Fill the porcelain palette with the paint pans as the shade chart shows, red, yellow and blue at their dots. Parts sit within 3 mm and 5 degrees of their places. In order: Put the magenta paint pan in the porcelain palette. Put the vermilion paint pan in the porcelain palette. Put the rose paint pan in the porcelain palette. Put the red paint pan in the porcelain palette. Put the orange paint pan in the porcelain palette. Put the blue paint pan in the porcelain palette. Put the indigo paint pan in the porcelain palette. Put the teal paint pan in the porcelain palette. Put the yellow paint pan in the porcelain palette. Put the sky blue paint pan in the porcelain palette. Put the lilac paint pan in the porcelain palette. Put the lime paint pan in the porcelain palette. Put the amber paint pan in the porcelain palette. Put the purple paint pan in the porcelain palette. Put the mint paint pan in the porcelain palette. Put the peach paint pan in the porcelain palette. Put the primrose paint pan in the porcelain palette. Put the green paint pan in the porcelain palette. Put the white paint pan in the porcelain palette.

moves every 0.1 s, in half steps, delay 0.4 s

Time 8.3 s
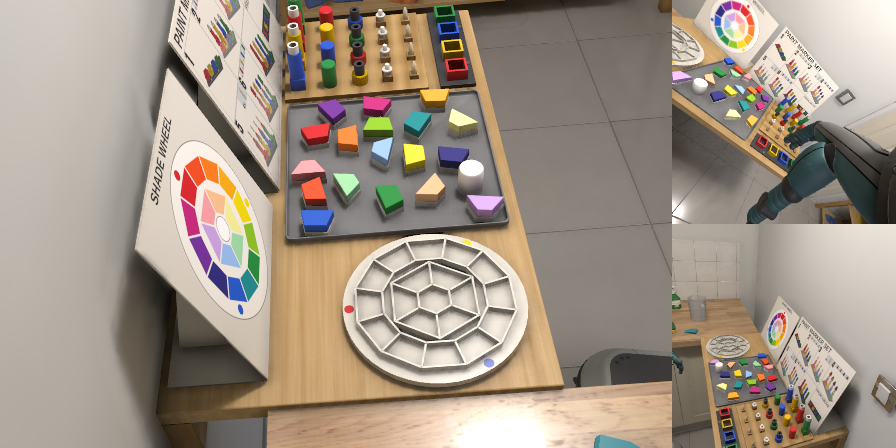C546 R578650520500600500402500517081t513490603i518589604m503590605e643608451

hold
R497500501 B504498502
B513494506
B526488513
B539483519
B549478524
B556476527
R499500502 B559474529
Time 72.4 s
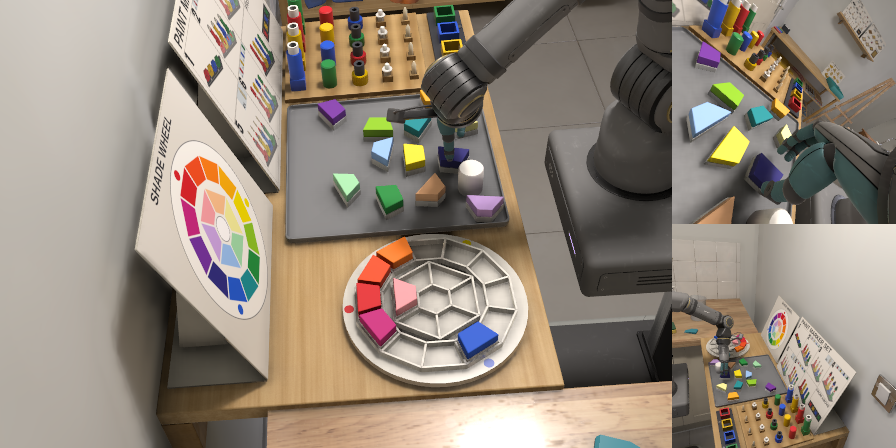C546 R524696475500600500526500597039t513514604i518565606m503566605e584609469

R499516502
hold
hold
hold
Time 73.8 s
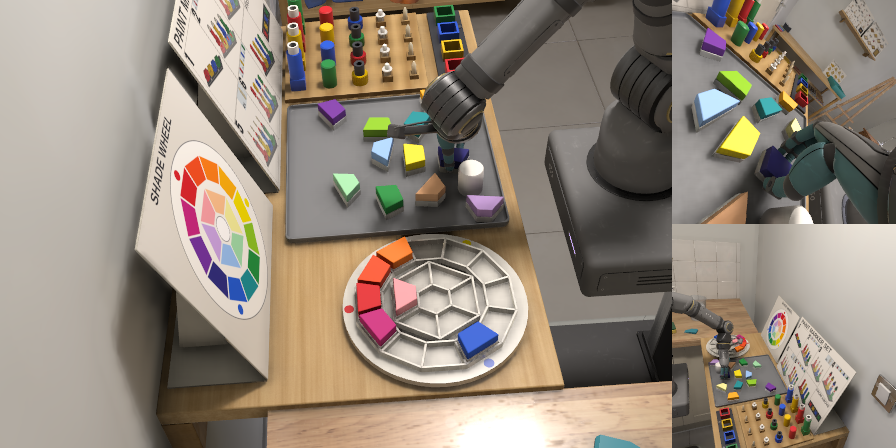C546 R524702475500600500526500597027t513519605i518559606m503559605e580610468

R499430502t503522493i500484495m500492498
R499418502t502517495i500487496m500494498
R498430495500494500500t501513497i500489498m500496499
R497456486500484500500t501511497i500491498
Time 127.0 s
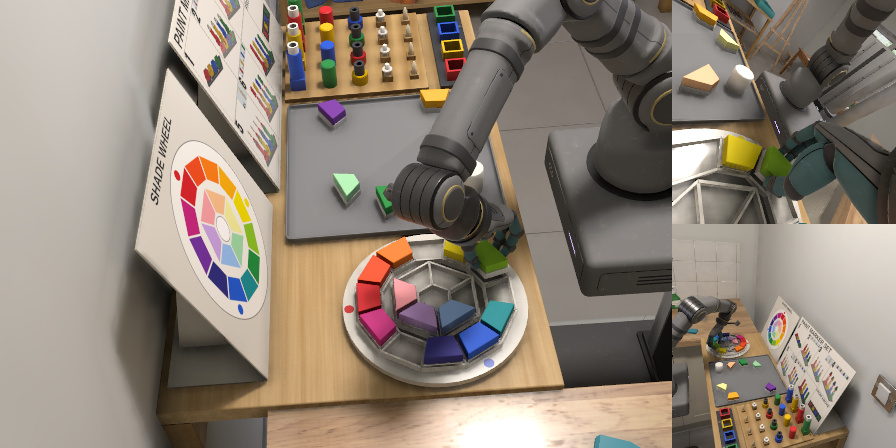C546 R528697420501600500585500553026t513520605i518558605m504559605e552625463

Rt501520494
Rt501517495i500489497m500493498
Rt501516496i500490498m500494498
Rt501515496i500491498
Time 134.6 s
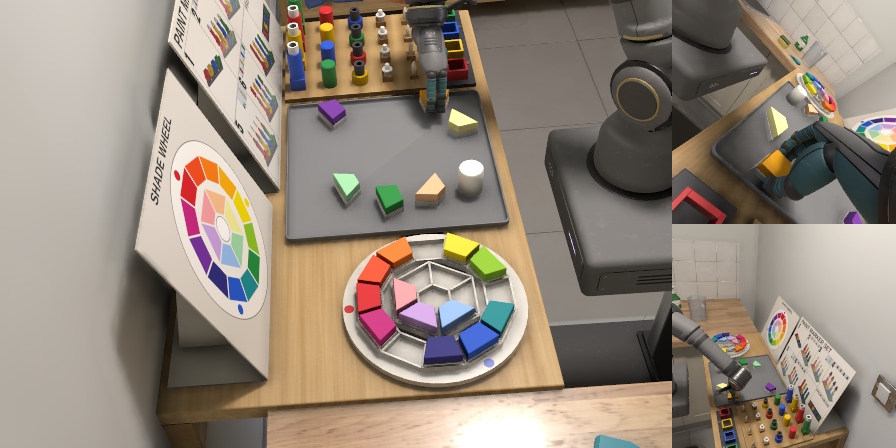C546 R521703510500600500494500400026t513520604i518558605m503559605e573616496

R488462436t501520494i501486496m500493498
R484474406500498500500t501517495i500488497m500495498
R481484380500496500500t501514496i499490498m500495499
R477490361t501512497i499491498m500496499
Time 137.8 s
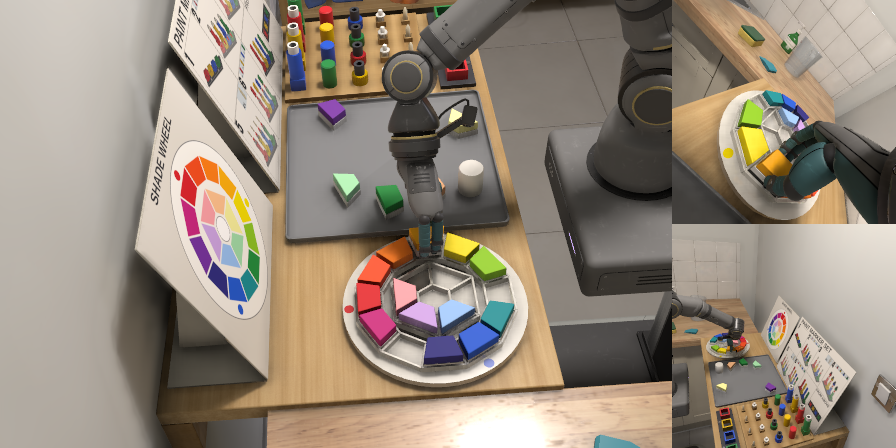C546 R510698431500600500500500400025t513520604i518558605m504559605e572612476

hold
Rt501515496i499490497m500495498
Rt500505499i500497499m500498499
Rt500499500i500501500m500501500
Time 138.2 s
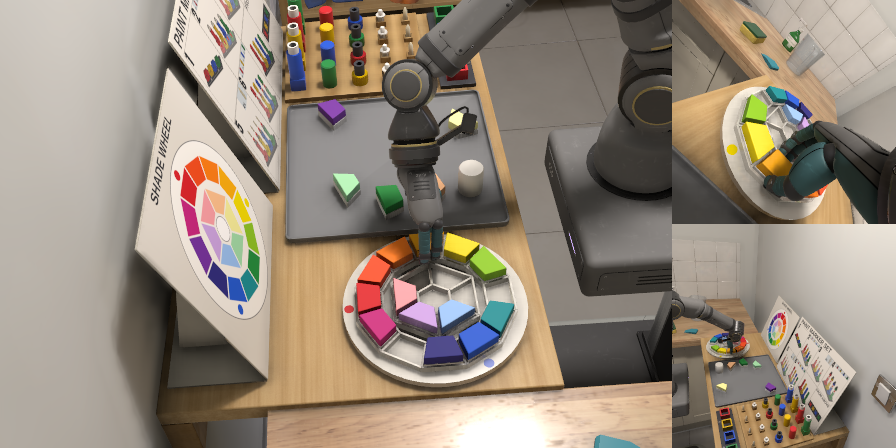C546 R510700431500600500500500400025t513520604i518558605m503559605e571613477

Rt500499500i500501500m500501500
Rt500499500i500502500m500502500
Rt500498500i500502500m500503500
Rt500495500i500505500m500505500
hold
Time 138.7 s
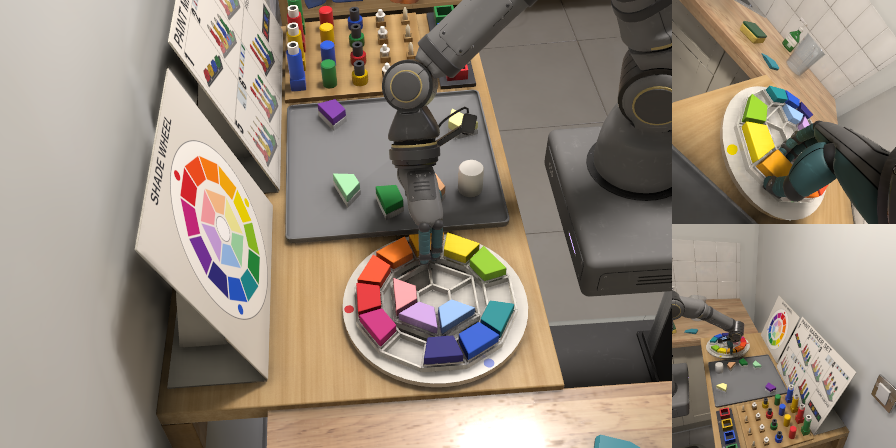C546 R510701431500600500500500400028t513519604i518559605m503559605e571613477

R499500502
hold
R499494502
R499466502
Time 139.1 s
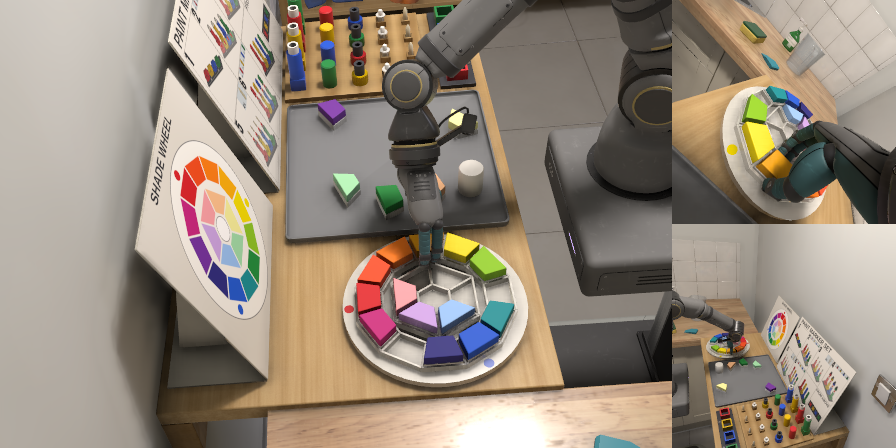C546 R510701431500600500500500400032t513517604i518561605m503562605e571613477

R499438504
R494434517500506500500
R487452536500512500500
R473472565501524498500
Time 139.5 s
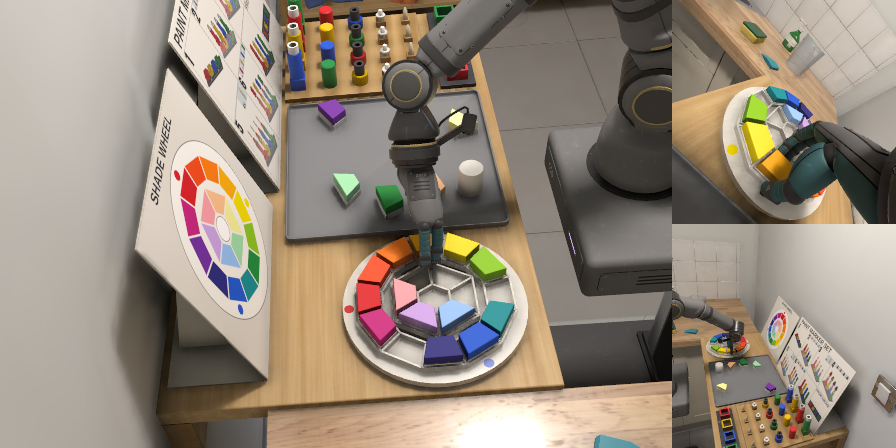C546 R510700431500600500500500400039t513513604i518565605m503565605e571613477

R464482591501534498500
R454488617500544500500
R447492634500550500500
R444496643500554500500
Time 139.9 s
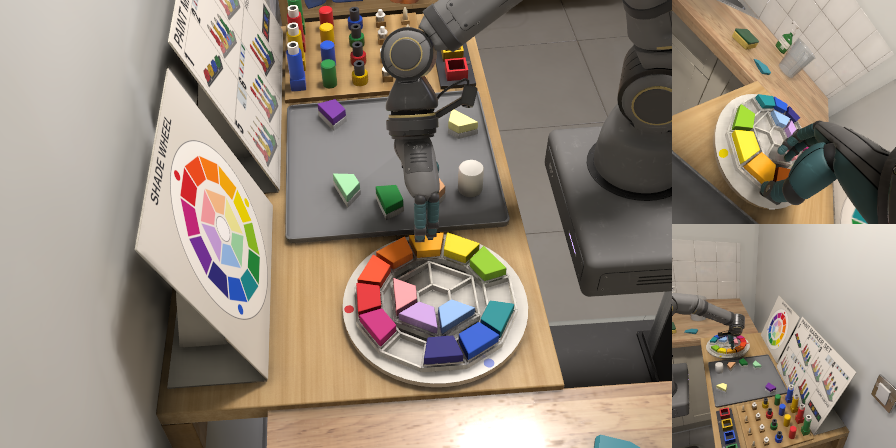C546 R509690434500600500496500400039t513513604i518565605m503565605e576611475

R443498645500556500500
R443500645500556500500
R443500645500556500500
R442502647502556501500
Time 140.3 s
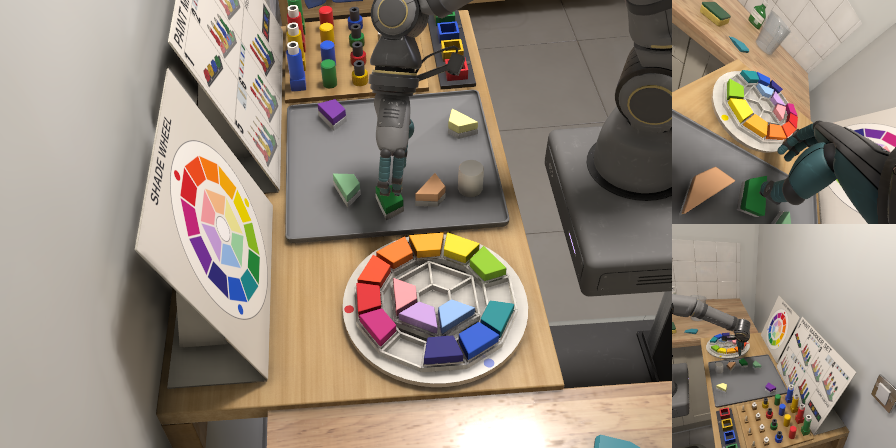C546 R500688455500600500469500405039t513513604i518565605m503565605e578611478

R444504643502554501500
R450508627502548501500
R459512604500540500500
R470518574502530501500
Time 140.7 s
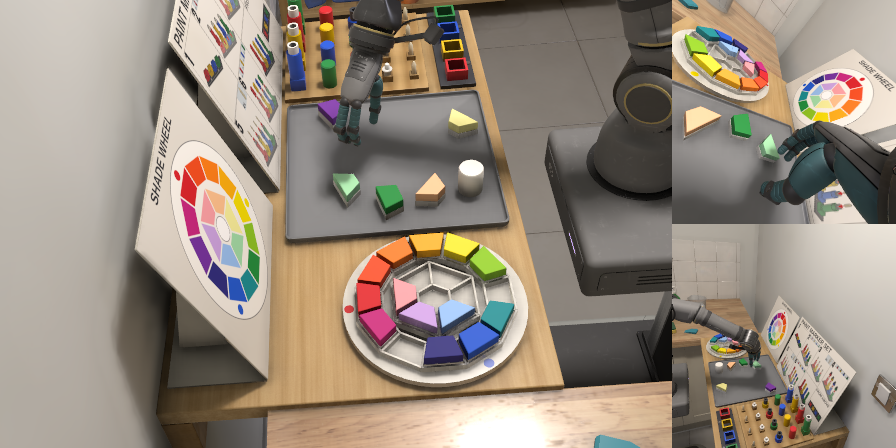C546 R490688481501600499438500421039t513513604i518565605m503565605e574612483

R481524551502520501500
R490532526
R496536509
R498526499
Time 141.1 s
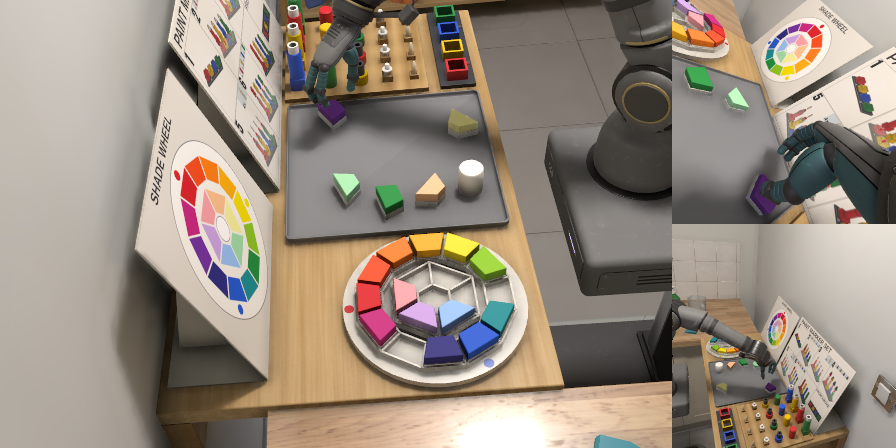C546 R482689501501600499420500440039t513513604i518565605m503565605e568616490

R499514497
hold
hold
hold
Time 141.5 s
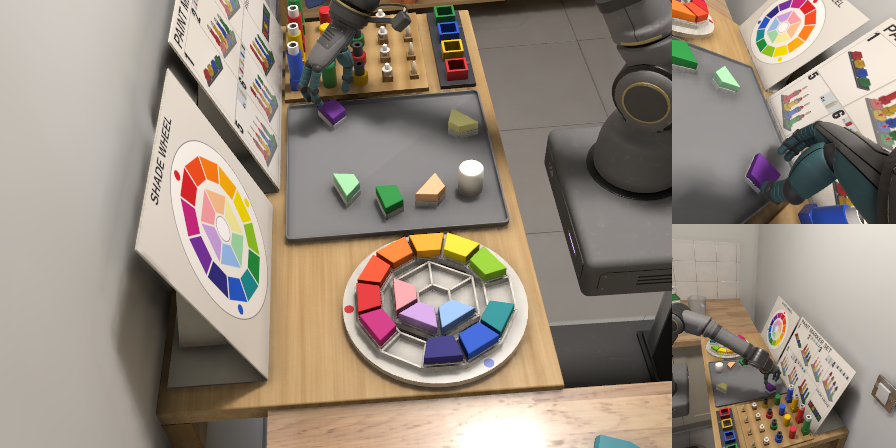C546 R479695508500600500415500448039t513513604i518565605m503565605e565618493

R500514500500502500500
R500530500500504500500
R500536500
R500530500
hold
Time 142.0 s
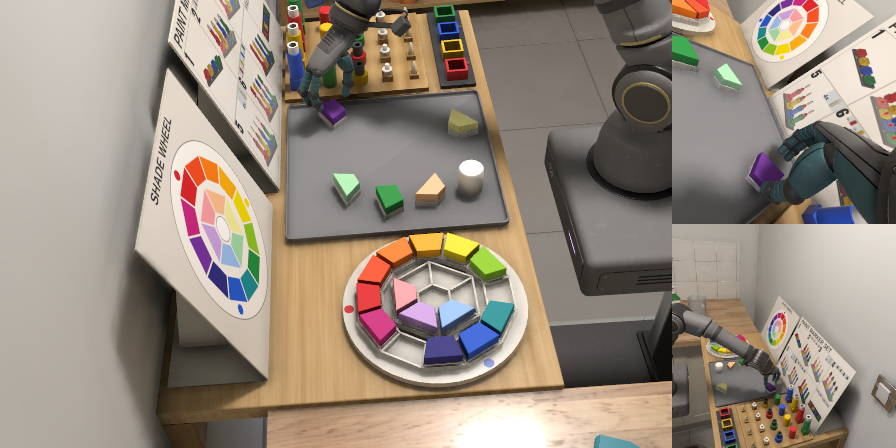C546 R479696507500600500415500448039t513513604i518565605m503565605e565619493

R500506500
hold
hold
Rt500506500i500495500m500495500
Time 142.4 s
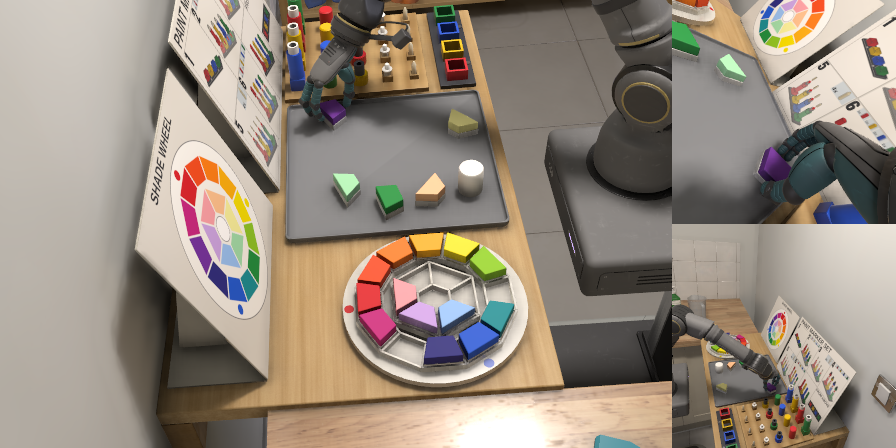C546 R479702507500600500414500449039t513513604i518565605m503565605e564620494

hold
Ri500495500m500495500
Rt500504500i500495500m500495500
Rt500506499m500498500
Rt501519495i500489497m500495498
Rt503531488i499482493m500491496
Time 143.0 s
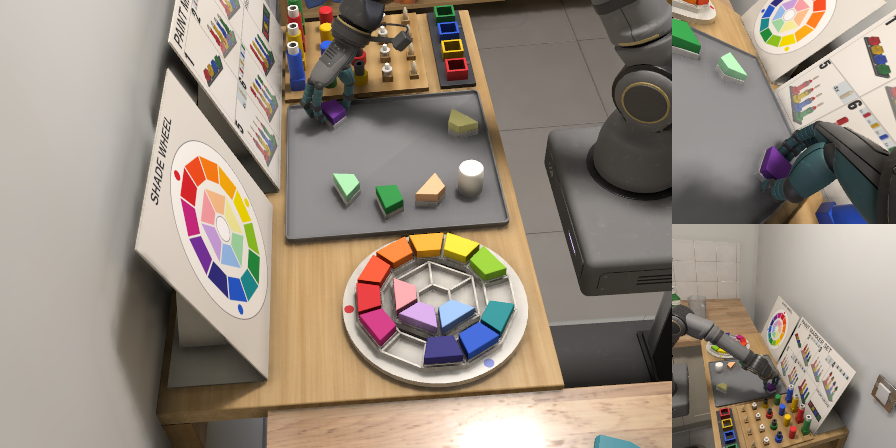C546 R479702507500600500414500449032t513517604i518562605m503562605e564620494

Rt503531487i499480493m500490496
R500482500t503531487i499479493m501488496
R500452500
R501430492t503528489i500480494m501489497
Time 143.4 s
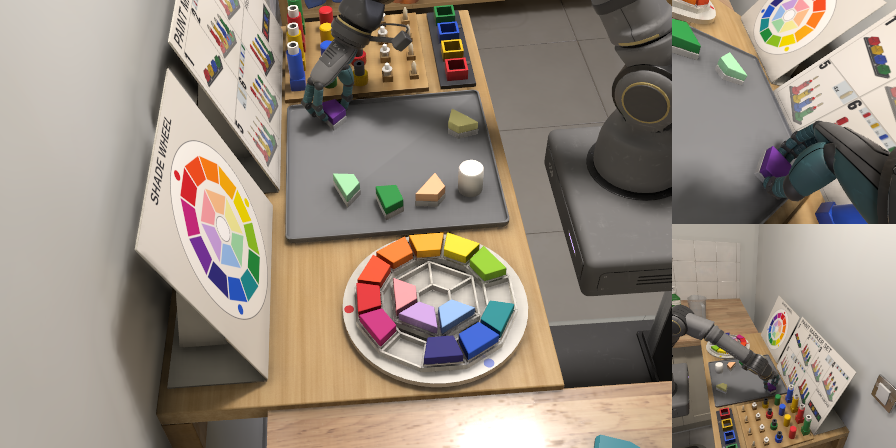C546 R479702507500600500414500449027t513520604i518559605m503559605e564620494

R503430475500496500500t502524492i500483495m500491498
R508444445500492500500t502519494i500487496m500493498
R513458413500488500500t501514496i499490497m500494498
R519472381500486500500t501510497i499493498m500496498
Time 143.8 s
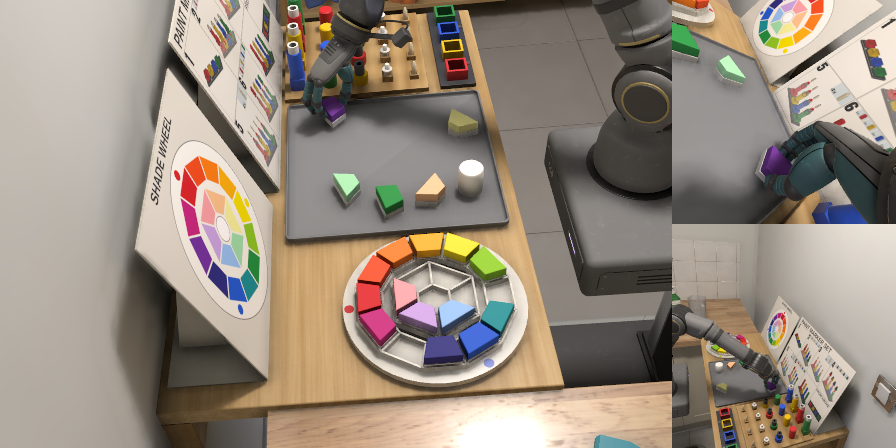C546 R479699507500600500414500449025t513522604i517559605m504559605e565619493

R524480357498482499500t501508498i499494499m500497499
R524490345498480499500t501510498m500496499
R526494339498478499500t501517495i500489497m500494498
R527498337500478500500t502526491i499483495m500491497
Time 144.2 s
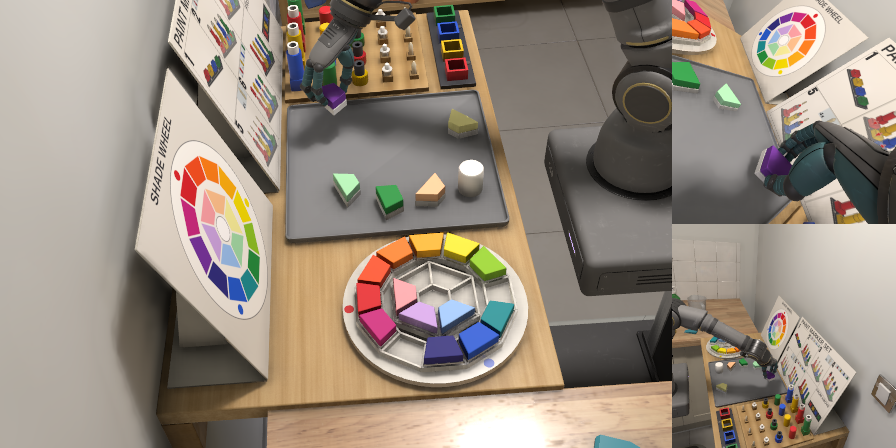C546 R481689499500600500416500446025t513521604i518559605m504559605e569615488

R527500337500478500500t503527490i499482494
R527500337500480500500t503527490i499482494m500490497
R527500337498480499500
R526498339498480499500t503525491
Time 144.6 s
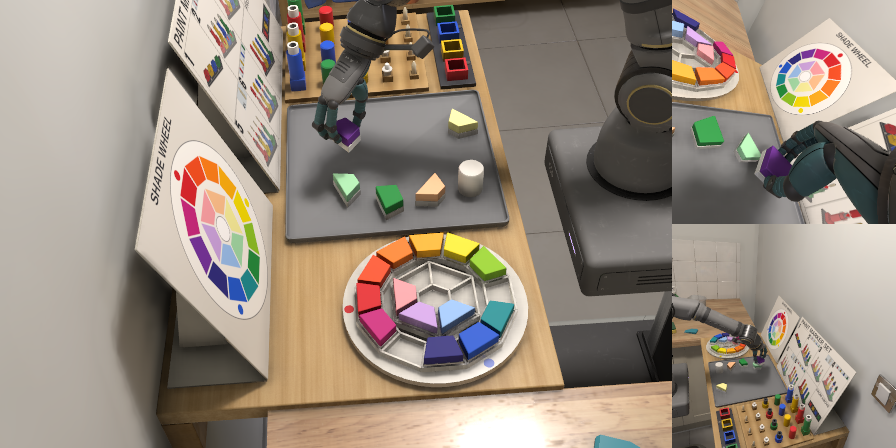C546 R485686472500600500423500436026t513520604i518559605m504559605e576611480

R525498338498478499500t502523492i500485495m500492497
R525498338500478500500t502520494i500487496
R527500337500478500500t501517495i500488497m501494498
R525502349497480501500t501516496i500490497
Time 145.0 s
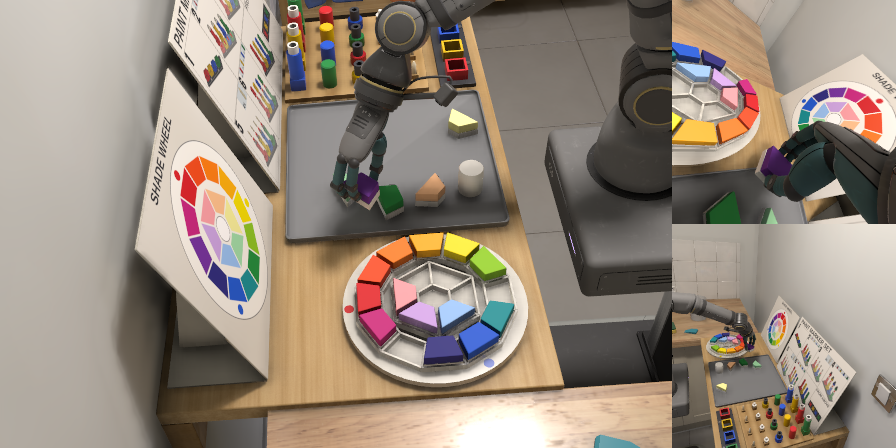C546 R490686446500600501430500428025t513521604i517558605m503559605e578610474

R521504369497484501500t501515497i500490498m501495499
R516508401498488499500t501514497i500491498
R511512431500492500500t501515496
R506520462t501514496
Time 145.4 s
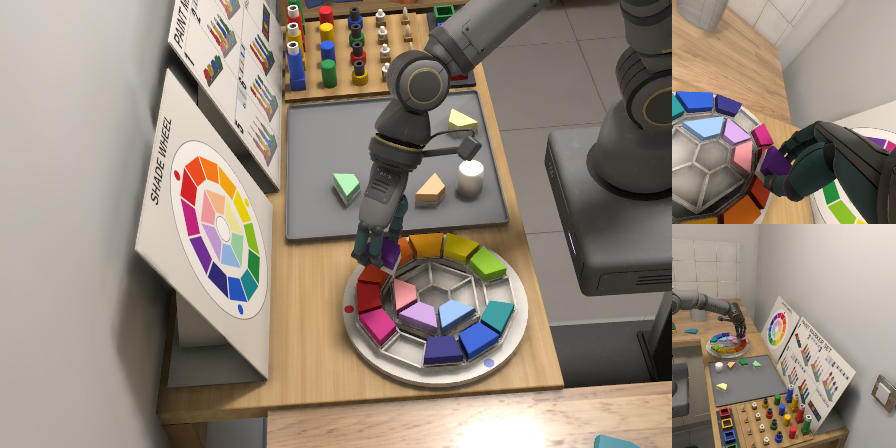C546 R496686413500600501442501418025t513521604i517558605m503559605e573612470

R502532484i499492498
R501534498t501515496i499491498
R499522502498498499500t501518495i499489497m500494498
R499506502t501520494i500487496m500493497
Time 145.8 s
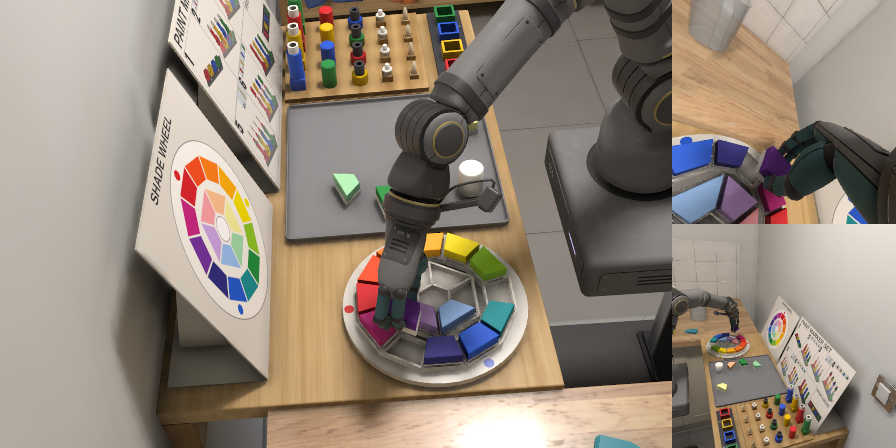C546 R499688393501600501449501414026t513520605i518559605m504559605e567615464

hold
hold
Rt502521494m500493498
Rt502522493i499486496
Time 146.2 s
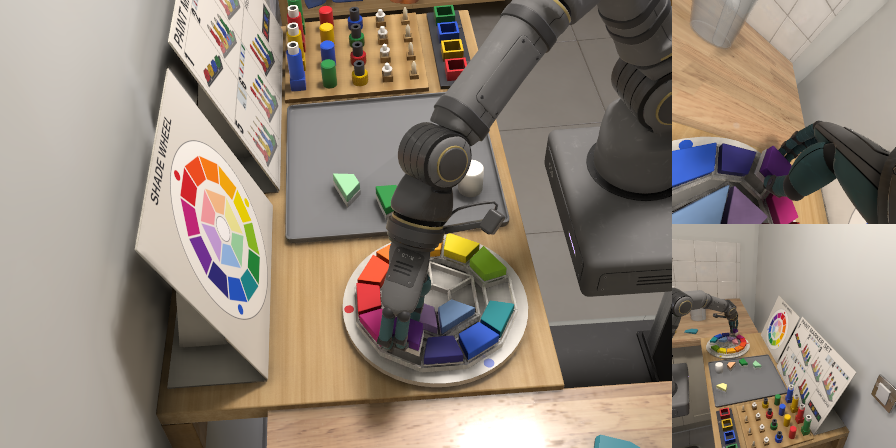C546 R500693391500600500450500413026t513520604i517559605m504559605e564616463

R500498504
Ri499487496
Rt502521494
hold
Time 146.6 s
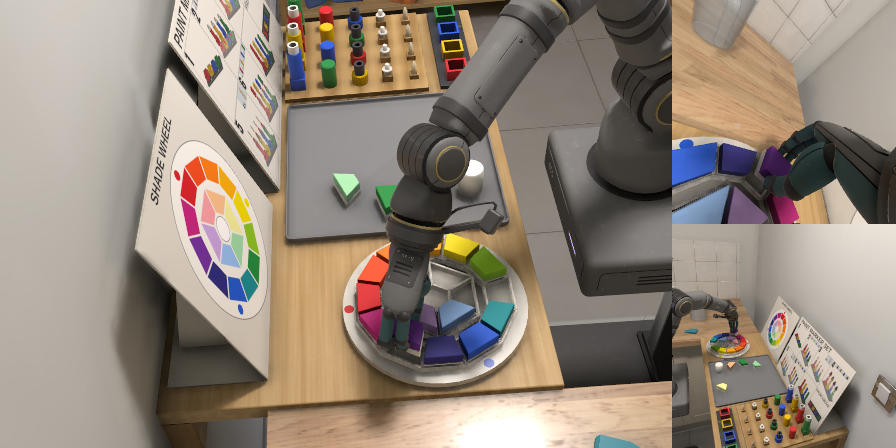C546 R500693391500600500451500413025t513520604i518558605m504559605e564616463

Rt502519494i500488497
Rt502518495i500489497m500494498
R499500502t501516495i500490497
R499506502t501516496i500490498
R500514504
R500520504t501519495i499488497
R499522504
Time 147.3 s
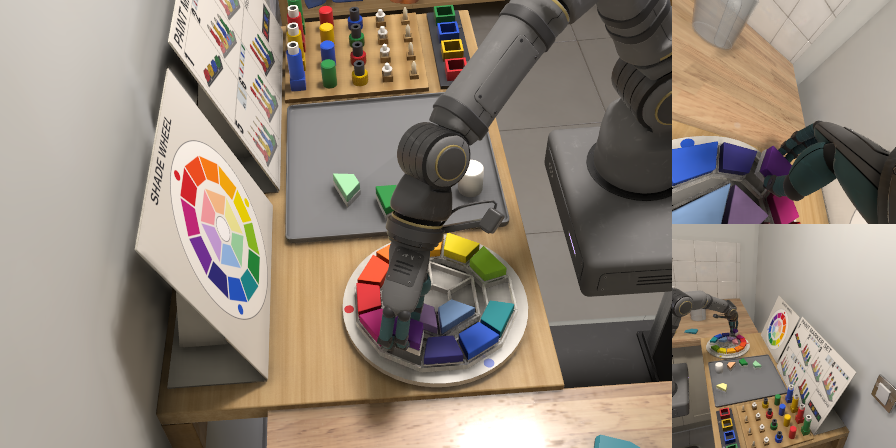C546 R500693391500600500451500413025t513520604i518558605m504559605e564616464

R499522502t501518495i499489497
R499520502t501517495
R499518502t501516495i500490497m500495498
R499516502t501515496
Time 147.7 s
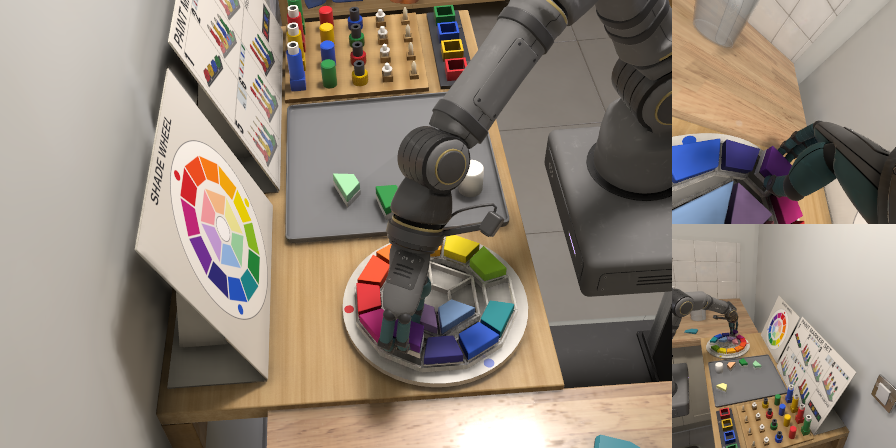C546 R500695391500600500451500413026t513520604i518558605m503559605e564617464

Rt501516496
R499504502t502521494i500487496m500493498
Rt502523493i499486496m500492498
Ri499485496
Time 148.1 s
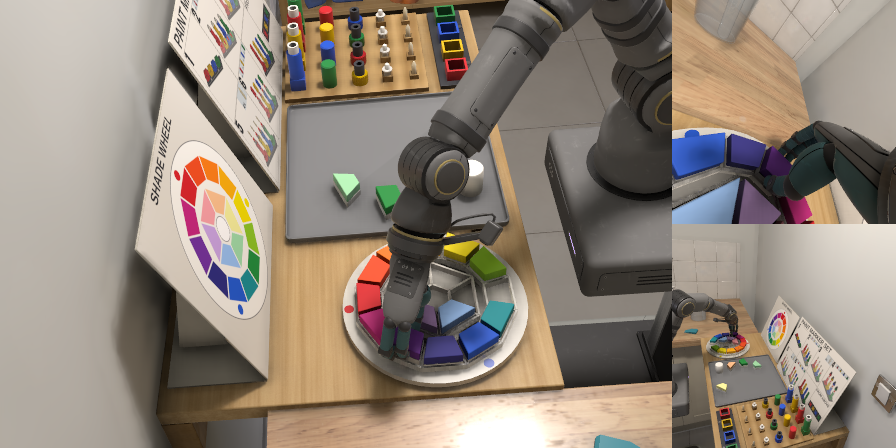C546 R500699391500600500451500413026t513520604i518558605m503559605e562618463

hold
Rt501517495i500489497m500494498
Rt500506499i500496499m500498499
Rt500499500i500501500m500501500
Rt500499500i500501500m500501500
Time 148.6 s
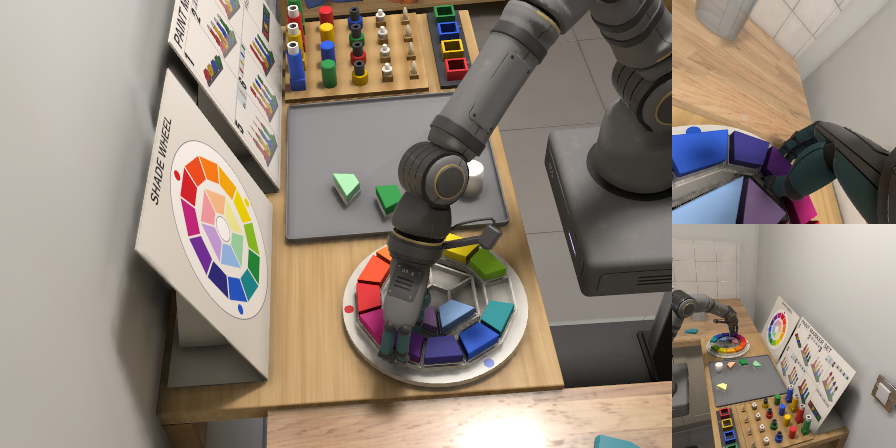C546 R500700391500600500451500413026t513520604i518559605m503559605e561618463

Rt500498500i500502500m500502500
Rt500498500i500502500m500502500
Ri500502500m500502500
Rt500498500i500501500
hold
R500498500
R498492499
R498466499
R499440504
R496436516500504500500
R494452534500508500500
